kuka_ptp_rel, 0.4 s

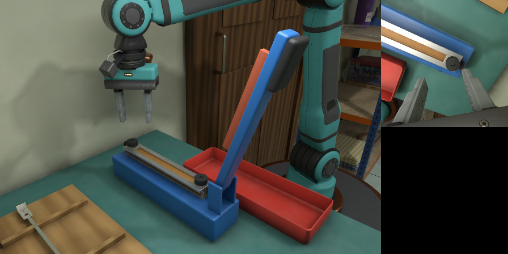R joints 10 6 94 0 80 123, 712 -114 166, 0 0 -100, 74 -68 0, 50. Camera 990 464 442, -54 -72 -43, -80 61 0

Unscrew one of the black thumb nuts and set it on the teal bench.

PTP_REL {A1 0.67, A2 0.71, A3 -0.25, A4 0.04, A5 -0.63, A6 26.93}
GRIP(46.0)
